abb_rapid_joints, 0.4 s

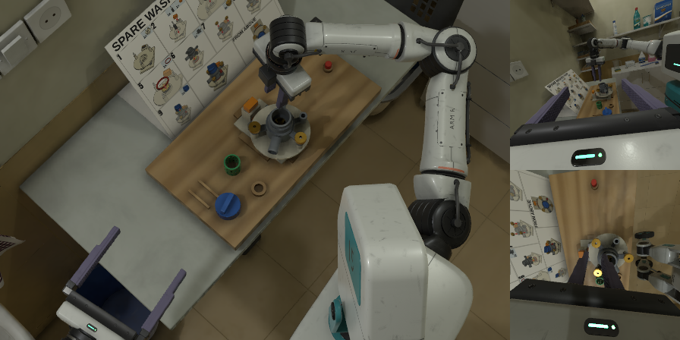R joints 118 61 -101 100 -79 97 147, 468 -339 184, 10 -2 -99, -94 32 -10, 31. L joints 39 38 -5 109 -60 76 -42, 432 108 328, 7 -100 -7, -99 -6 -9, 128. Torso joints 342. Camera 90 216 1493, 22 -28 -93, -81 -58 -2
T_ROB_R: MoveAbsJ [117.7,61.0,-101.4,99.5,-79.0,96.6,146.7], vmax, fine, tool0;
T_ROB_R: g_MoveTo 31.3;
T_ROB_L: MoveAbsJ [38.8,38.1,-4.5,109.1,-60.1,75.7,-42.4], vmax, fine, tool0;
T_ROB_L: g_MoveTo 128.0;
Set_torso [342.3];

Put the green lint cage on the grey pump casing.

T_ROB_R: MoveAbsJ [119.9,57.4,-100.4,113.4,-85.9,89.3,123.5], vmax, fine, tool0;
T_ROB_R: g_MoveTo 56.3;
T_ROB_L: MoveAbsJ [38.8,38.1,-4.5,109.1,-60.1,75.6,-42.4], vmax, fine, tool0;
